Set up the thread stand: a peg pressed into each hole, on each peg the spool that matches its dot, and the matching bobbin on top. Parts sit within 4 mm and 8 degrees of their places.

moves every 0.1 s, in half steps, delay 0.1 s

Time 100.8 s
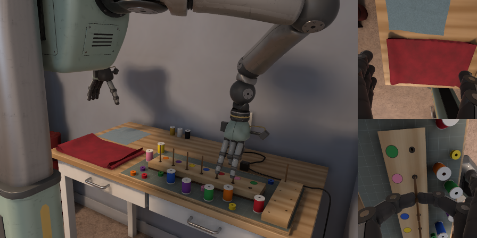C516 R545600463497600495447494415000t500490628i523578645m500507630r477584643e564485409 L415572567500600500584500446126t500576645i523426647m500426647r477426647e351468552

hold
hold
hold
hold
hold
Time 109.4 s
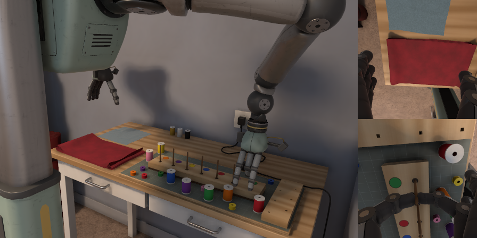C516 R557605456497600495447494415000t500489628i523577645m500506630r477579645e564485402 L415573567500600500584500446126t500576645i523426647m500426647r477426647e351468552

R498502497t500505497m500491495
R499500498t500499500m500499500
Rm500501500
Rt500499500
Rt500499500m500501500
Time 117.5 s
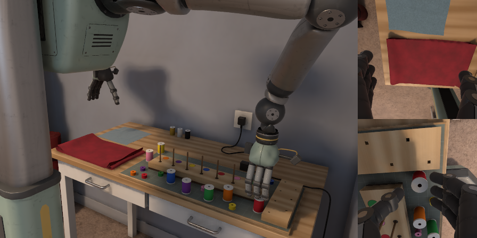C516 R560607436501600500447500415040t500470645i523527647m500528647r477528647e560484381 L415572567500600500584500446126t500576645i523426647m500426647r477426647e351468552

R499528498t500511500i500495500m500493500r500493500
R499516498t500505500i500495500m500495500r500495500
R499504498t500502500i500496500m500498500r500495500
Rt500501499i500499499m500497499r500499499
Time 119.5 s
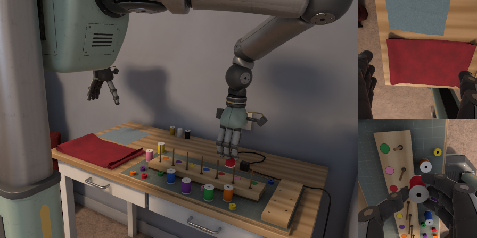C516 R538587459498600497448496415024t500480644i523515646m500522647r477516646e565481401 L415572567500600500584500446126t500576645i523426647m500426647r477426647e351468553

R466498534500500500500
R484498515
hold
R500500497
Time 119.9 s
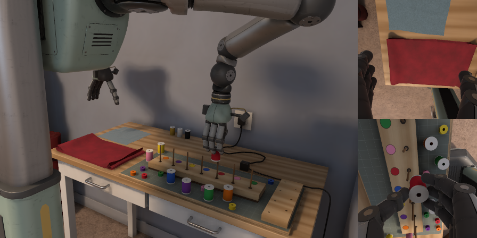C516 R530587467498600496448495415024t500480644i523515646m500522647r477516646e565481413 L415573568500600499584500446126t500576645i523426647m500426647r477426647e351468552

hold
hold
hold
hold
R499500496
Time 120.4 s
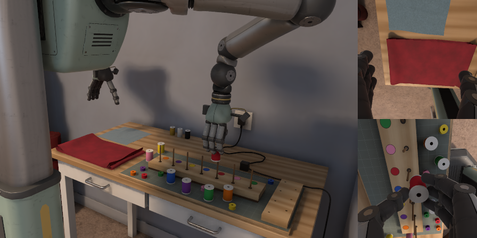C516 R530587467497600496448495415024t500480644i523515646m500522647r477516646e565481413 L415573567500600500584500446126t500576645i523426647m500426647r477426647e351468552

hold
Rt500505499m500490497r500499500
hold
hold
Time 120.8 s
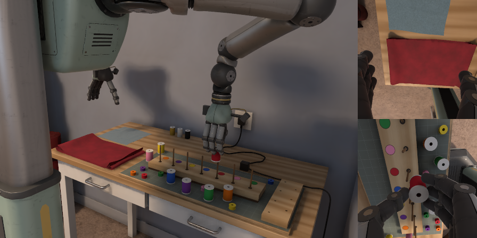C516 R530587467497600496448495415024t500480644i523515646m500522647r477515646e565481413 L415572567500600500584500446126t500576645i523426647m500426647r477426647e351468552

R506498511
R512500521
R512500521
R508502514
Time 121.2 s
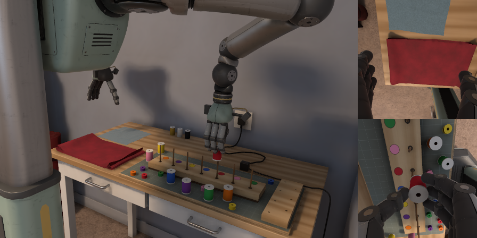C516 R532587470497600496448495415024t500479645i523515646m500521647r477515646e564481415 L415572567500600500584500446126t500576645i523426647m500426647r477426647e351468552

R502504506
R500506500
R499510498
R499516498
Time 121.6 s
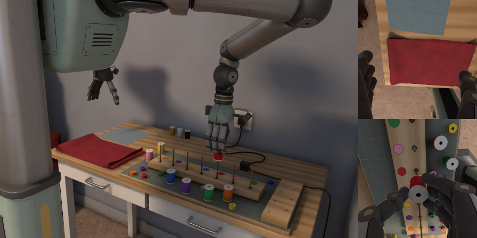C516 R533589471497600496448495415024t500479645i523515646m500521647r477515646e564482416 L415573567500600500584500446126t500576645i523426647m500426647r477426647e351468552

R499528498
R499540498
R499550498
R500550500
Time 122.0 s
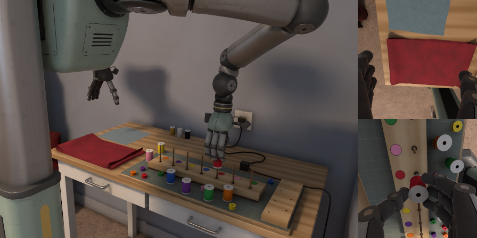C516 R533596471497600496448495415024t500479645i523515646m500521647r477515646e564485418 L415573567500600500584500446126t500576645i523426647m500426647r477426647e351468552

R499544498
R499530498
R499514498
R499504498
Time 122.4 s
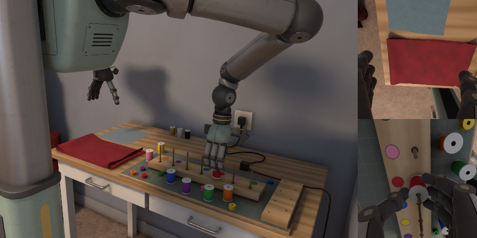C516 R533605471498600496448495415024t500479645i523515646m500521647r477515646e563490420 L415573567500600500584500446126t500576645i523426647m500426647r477426647e351468552

hold
hold
R499500498t500504499i500499500m500493498
R499502498t500501500i500499500m500497500
Rt500499500i500501500m500501500
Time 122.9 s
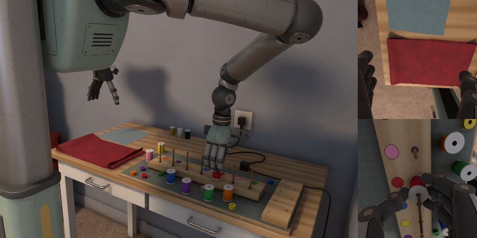C516 R533606471498600496448496415024t500479645i523514646m500522647r477515646e563491420 L415573567500600500584500446126t500576645i523426647m500426647r477426647e351468552

R499496498r500501500
R499484498t500499500i500502500m500501500r500502500e502486503
R500468497t500499500i500502500
R499448496t500497500i500504500m500503500r500504500
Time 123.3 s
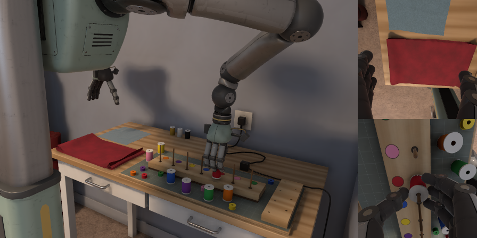C516 R533604471498600496448496415028t500478645i523516646m500523647r477516646e563490420 L415573567500600499584500446126t500576645i523426647m500426647r477426647e351468552

R494436489502500499500t500493499i500509500m500506499r500509500
R484452464502500499500t500493500i500510501r500511501
R476478437502500499500i500509501m500503499
R471504424502500499500
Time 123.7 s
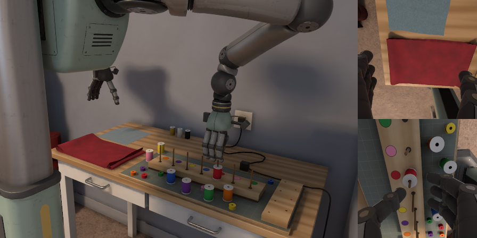C516 R531593466498600497448497415038t500472645i523524646m500528647r477524646e564484414 L415573567500600499584500446126t500576645i523426647m500426647r477426647e351468552

R470524422503502500500
R476546437504500499500
R484556457e496520485
R489550476e498518501
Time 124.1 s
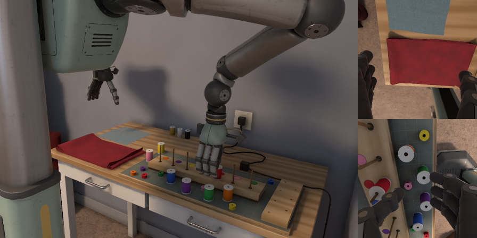C516 R525600451499600500447499415040t500471645i523527646m500528646r477527647e564487402 L415572567500600500584500446126t500576645i523426647m500426647r477426647e351468552

R494534492
R498516497500502500500
hold
hold
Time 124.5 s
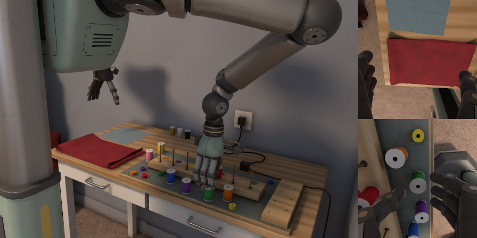C516 R524607450500600500447499415040t500471645i523527646m500528646r477527647e564491403 L415573568500600499584500446126t500576645i523426647m500426647r477426647e351468552

hold
R499514498t500502500i500498500m500499500r500498500
R498528501502498499500t500505500i500495500m500495500r500494500
R498534501t500509500i500492500m500492500r500491500
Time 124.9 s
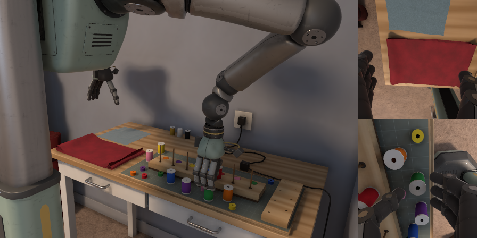C516 R524609449500600500447500415039t500471645i523527646m500528646r477527647e563491403 L415572567500600500584500446126t500576645i523426647m500426647r477426647e351468552

R497530500t500505500i500495500m500489500r500495500
R499518498t500505500i500495500m500495500r500494500
Rt500502500i500495500m500499500
Rt500504499i500499500r500498500
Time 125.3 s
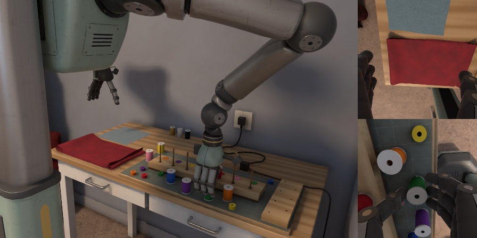C516 R524614450500600500448500415026t500477645i523520646m500521647r477519647e563494405 L415573567500600500584500446126t500576645i523426647m500426647r477426647e351468552

Rt500507498i500499499m500498499r500498499
Rt500507498i500499499m500496499r500498499
R499498498t500507498i500497499m500494498r500497499
R499492498m500493498
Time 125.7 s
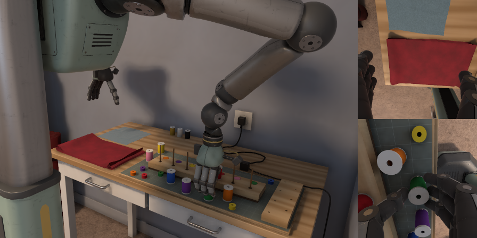C516 R524614450500600500448500415025t500480644i523518646m500522647r477517646e563494405 L415573567500600500584500446126t500576645i523426647m500426647r477426647e351468552

R499482498
R502460499m500492498
R507440499
R523424500498500501500r500499500
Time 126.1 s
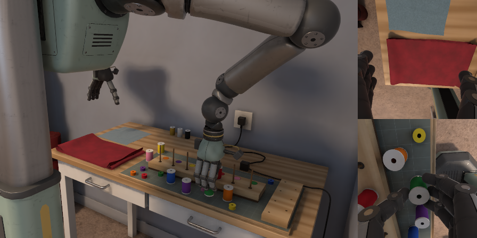C516 R525608450500600500448500415024t500480644i523516645m500522647r477515646e563492403 L415573567500600499584500446126t500576645i523426647m500426647r477426647e351468552

R540416502496500501500e505452471
R564426504496500501500e499458470
R581444506496500501500e500466464
R592466504e496480475
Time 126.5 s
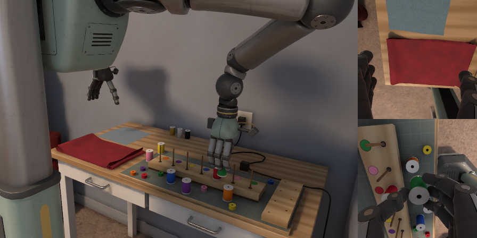C516 R536592451499600498447498415024t500480644i523516645m500522647r477514646e564483395 L415573567500600499584500446126t500576645i523426647m500426647r477426647e351468552

R593482506497500502500e499484486
R572492505
R545496503
R521498501
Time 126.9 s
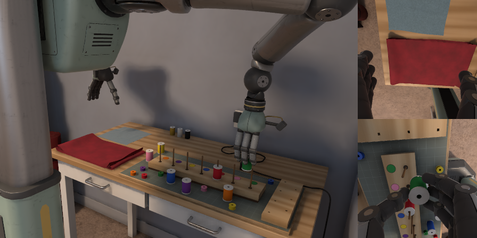C516 R553588452497600497448496415024t500480644i523516645m500522647r477514646e563479390 L415572567500600500584500446126t500576645i523426647m500426647r477426647e351468552

hold
hold
hold
hold
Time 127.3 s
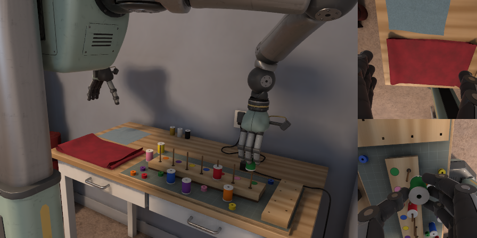C516 R555588452498600497448496415024t500480644i523516645m500522647r477514646e563479390 L415572567500600500584500446126t500576645i523426647m500426647r477426647e351468552

hold
R506500511
R512500521
R512500521
R508502514
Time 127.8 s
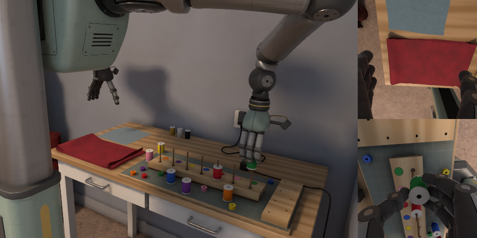C516 R557588455498600497448496415024t500480644i523516645m500522647r477514646e564479393 L415572567500600500584500446126t500576645i523426647m500426647r477426647e351468552

R505504506
R500508500
R498510497
R499514498
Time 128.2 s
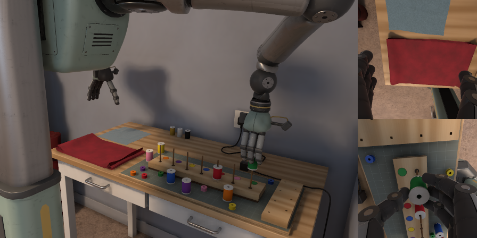C516 R558590456498600497448496415024t500480644i523516645m500522647r477514646e564480395 L415572567500600500584500446126t500576645i523426647m500426647r477426647e351468553

R500528500
R497542500
R496550498
R499550498
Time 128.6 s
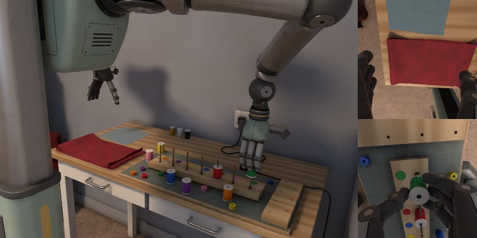C516 R558597456498600497448496415024t500480644i523516645m500522647r477514646e564482397 L415572567500600500584500446126t500576645i523426647m500426647r477426647e351468552

R500542500
R499530498
R497516500
hold
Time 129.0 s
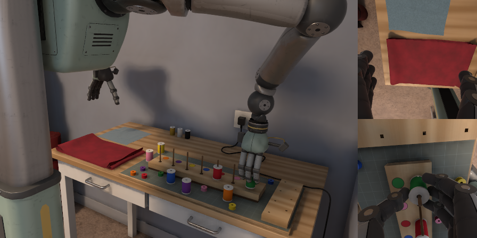C516 R558606456498600497448496415024t500480644i523516645m500522647r477514646e564486401 L415572567500600500584500446126t500576645i523426647m500426647r477426647e351468552

R499498498
hold
Rt500504499m500493498
R499500498t500501500m500498500
R499502498t500499500m500501500
Ri500501500r500501500
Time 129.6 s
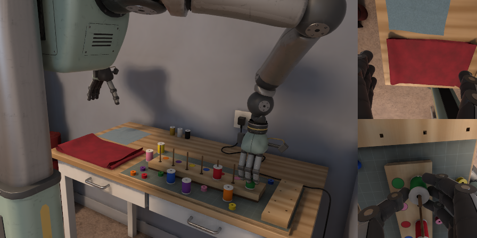C516 R558607457498600497448496415025t500480644i523516645m500522647r477514646e564487401 L415572567500600500584500446126t500576645i523426647m500426647r477426647e351468552

R499496498t500499500i500502500m500501500r500502500
R499484498t500499500m500501500
R499468498500498500500t500497500i500504500m500503500r500504500
R495450497500486500500t500493500i500508501m500506500r500509501
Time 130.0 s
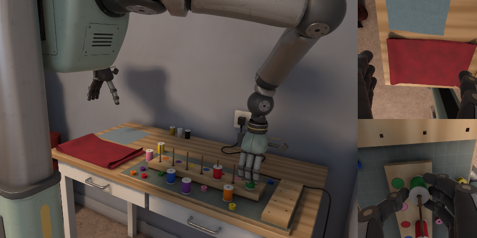C516 R558606456498600497448496415028t500479645i523517645m500524647r477515646e564486401 L415573567500600500584500446126t500576645i523426647m500426647r477426647e351468552

R488440494502474499500t500493500i500509501r500511501e501472482
R470450488502466499500m500503500
R451472483502464499500i500505500m500500499r500506500
R442494477502464499500t500498500m500498499
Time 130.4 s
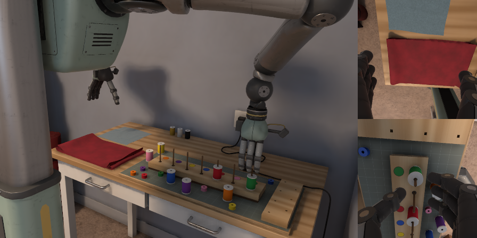C516 R555595455499600498463497407039t500473645i523525646m500529647r477525647e564481396 L415572567500600500584500446126t500576645i523426647m500426647r477426647e351468552

R439514477503466500500
R447534481501466502500
R458546485500466500500
R474546490502472499500
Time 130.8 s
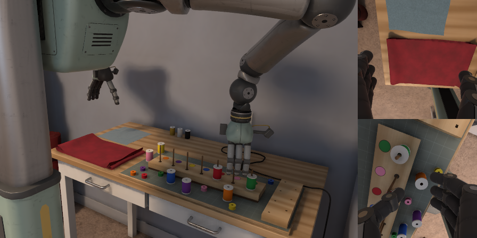C516 R543597451500600499489499401039t500471645i523528646m500528646r477528646e564483394 L415572567500600500584500446126t500576645i523426647m500426647r477426647e351468553

R489536496503480500500
R495520497
R498504497500498500500
hold
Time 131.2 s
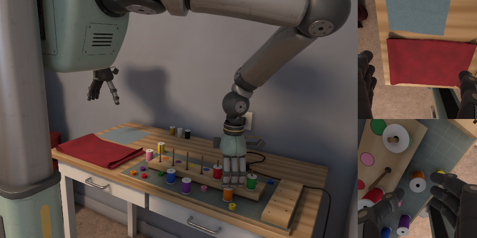C516 R539606450500600499505499400039t500471645i523528646m500528646r477528646e564487397 L415573567500600499584500446126t500576645i523426647m500426647r477426647e351468553

hold
hold
hold
R500512500t500503500i500497500m500497500r500497500
R498526501t500507500i500494500m500494500r500493500
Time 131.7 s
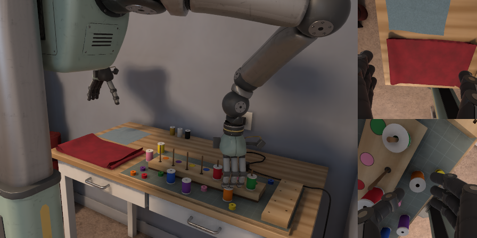C516 R539606450500600499505499400039t500471645i523528646m500528646r477528646e564487397 L415572567500600500584500446126t500576645i523426647m500426647r477426647e351468552

R497530500501498502500t500510500i500491500m500490500r500490500e502506519
R499526498t500501500i500500501m500499500r500499500e501506514
R499514498t500505499i500498500m500498500r500498500
Rt500506498i500498499m500497499r500498499
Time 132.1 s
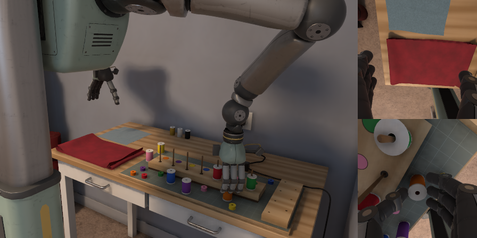C516 R539612450500600500506500400028t500477645i523522647m500522647r477521647e564489400 L415573567500600500584500446126t500576645i523426647m500426647r477426647e351468552

R499500498502500499500t500508498i500496499m500495499r500496499
hold
Ri500497500m500495499
R499496498m500494499r500498500
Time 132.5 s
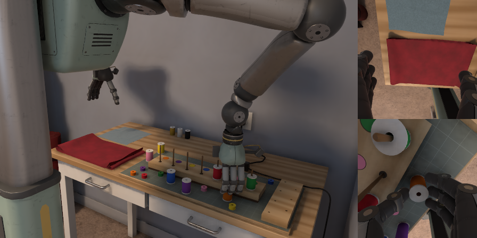C516 R539612450500600500506500400025t500480644i523519646m500522647r477519646e564489400 L415572567500600500584500446126t500576645i523426647m500426647r477426647e351468552

R499490498m500493499
R500482500i500499500
R498462501500506500500t500505499i500499500m500492498r500499500
R492442503500512500500
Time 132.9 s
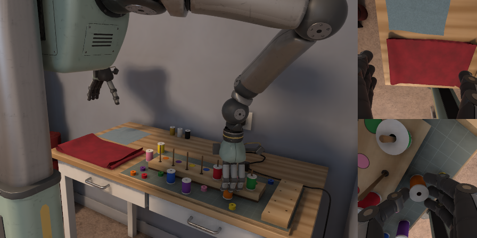C516 R539609450500600500505500400025t500480644i523518646m500523647r477517646e564488399 L415573567500600500584500446126t500576645i523426647m500426647r477426647e351468552

R480426513497516500500
R466420524497518500500
R450430537497518500500
R437444549498518501500e504482580
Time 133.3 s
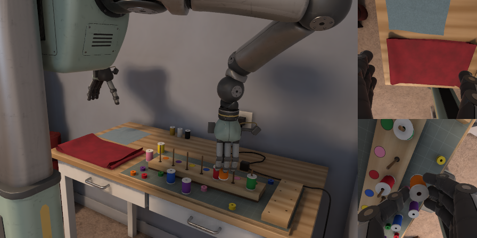C516 R534593454500600499492499400024t500480644i523517646m500523647r477517646e564484398 L415572567500600500584500446126t500576645i523426647m500426647r477426647e351468552

R428462557498520501500e499492602
R424478559497520500500e493502612
R420490560498520501500e483506618
R418496561500520500500
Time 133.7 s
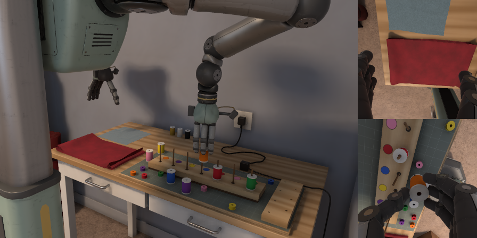C516 R517586467499600498478498402024t500480644i523517646m500523647r477517646e564482418 L415572568500600500584500446126t500576645i523426647m500426647r477426647e351468553

R420498560500520500500
R421498562498520501500
R421500562498522501500e448492612
R421500562500522500500e443488606
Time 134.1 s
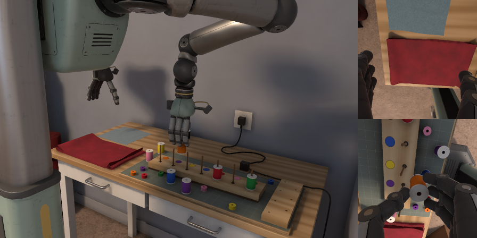C516 R499586481498600497463496407024t500480644i523517646m500523647r477517646e557484443 L415573567500600500584500446126t500576645i523426647m500426647r477426647e351468552

R423498560500520500500e442502588
R426500555498518501500
R446500542500514500500
R467498526501508502500i500499500m500491498r500499500
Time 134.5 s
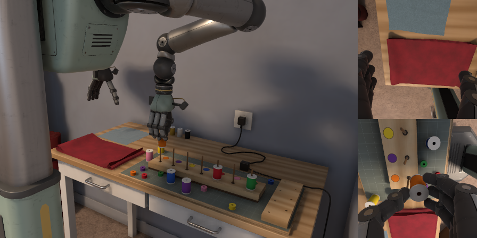C516 R483586495498600496450495413024t500480644i523517646m500523647r477517646e544484463 L415573568500600499584500446126t500576645i523426647m500426647r477426647e351468552

R483498511501504502500
hold
hold
hold
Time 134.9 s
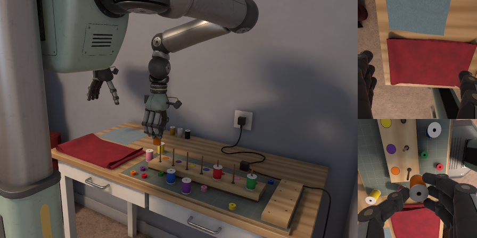C516 R479586497497600496448496415024t500480644i523516646m500522647r477516646e540485468 L415573567500600500584500446126t500576645i523426647m500426647r477426647e351468552

hold
hold
R502498496
hold
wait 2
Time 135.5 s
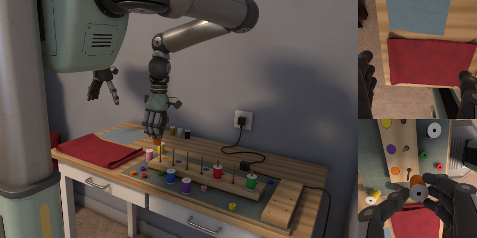C516 R479586497497600496448496415024t500480644i523516646m500522647r477516646e540485467 L415573568500600499584500446126t500576645i523426647m500426647r477426647e351468552

R507500509
R514500517
R514500517
R510502513
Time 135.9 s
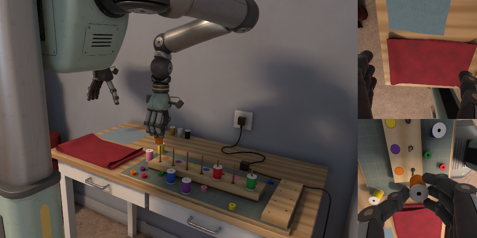C516 R481587500497600496448496415024t500480644i523516646m500522647r477516646e540485467 L415573568500600499584500446126t500576645i523426647m500426647r477426647e351468552

R504506505
R502508499
R500510497
R499516496m500490497r500499500
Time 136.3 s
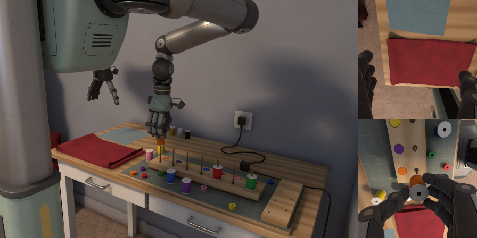C516 R482588501497600496448496415024t500480644i523516646m500522647r477516646e540486468 L415573568500600499584500446126t500576645i523426647m500426647r477426647e351468552

R499530496
R500542497
R499548498
R500550497
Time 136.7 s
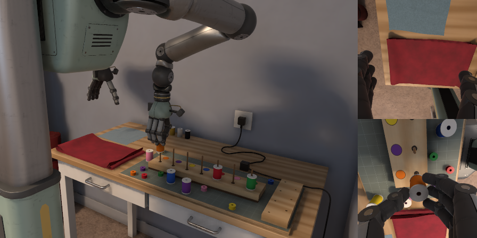C516 R482596501497600496448495415024t500480644i523516646m500522647r477515646e539490468 L415573568500600499584500446126t500576645i523426647m500426647r477426647e351468552

R500542497
R500532497
R500516497
hold
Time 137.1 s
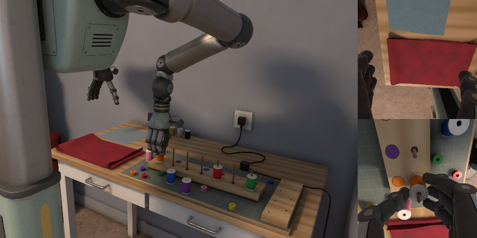C516 R482605501498600496448496415024t500480644i523516646m500522647r477515646e537496468 L415573568500600499584500446126t500576645i523426647m500426647r477426647e351468552

hold
R500500497t500504499m500493498
R500504497t500501500m500498499
Rt500499500m500501500
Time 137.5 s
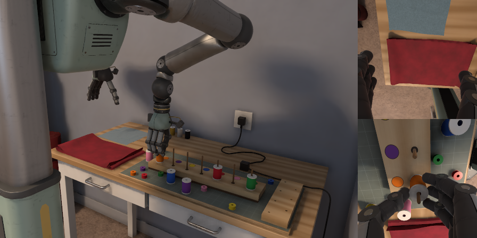C516 R482605501498600497448496415024t500480645i523516646m500522647r477515646e537496468 L415573568500600499584500446126t500576645i523426647m500426647r477426647e351468552

R500496497i500501500r500501500e497492505
R500484497t500499500i500502500m500501500r500502500
R500468500t500499500m500501500
R499448506t500497500i500504500m500503500r500504500
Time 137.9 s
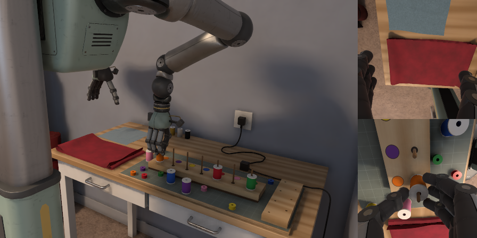C516 R482603501498600497448496415028t500479645i523517646m500524647r477516646e537495468 L415573568500600499584500446126t500576645i523426647m500426647r477426647e351468552

R500436516502500499500t500493500i500508501m500506500r500509501
R499452544t500493500i500509501r500510501
R498472572502502499500m500502500
R495492585m500500499r500505500
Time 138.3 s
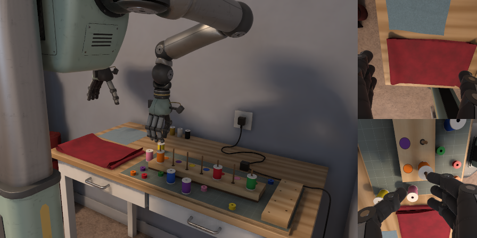C516 R482592509498600497448497415038t500473645i523524646m500529647r477524646e537488470 L415572567500600500584500446126t500576645i523426647m500426647r477426647e351468552

R496506589502500499500i500502500m500499499
R497518586503500498500t500499500
R496528582i500501500
R496544566
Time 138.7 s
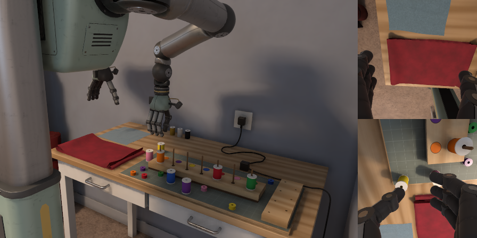C516 R481595529499600498447498415039t500471645i523527647m500528646r477527646e526489479 L415573568500600499584500446126t500576645i523426647m500426647r477426647e351468552

R497554551503500498500
R499548528
R500534510
R502516499
